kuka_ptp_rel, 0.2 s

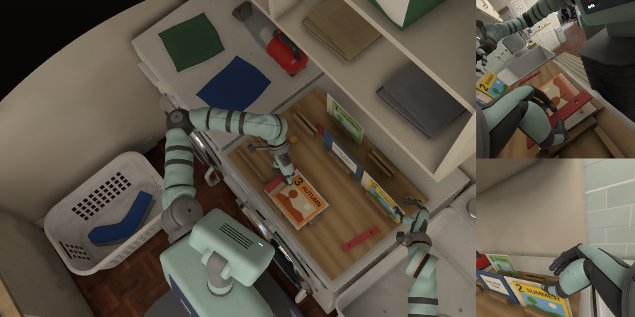R joints 76 73 -53 103 -97 33 -121, 610 -113 1028, 2 85 -53, 100 -1 2, 21, tips 13 22 105, 18 56 105, 4 56 105. L joints 70 77 -52 112 147 -86 -13, 423 207 909, -25 3 -97, -2 100 3, 9, tips 15 -24 91, 15 -54 92, 6 -38 53. Torso joints 167. Base. Camera 144 -268 2485, 13 36 -92, 78 -61 -13

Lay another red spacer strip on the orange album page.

R: GRIP(22.0)
L: PTP_REL {A1 -0.38, A2 -0.32, A3 -0.10, A4 -0.10, A5 -0.55, A6 0.31, A7 -0.24}
L: GRIP(0.0)
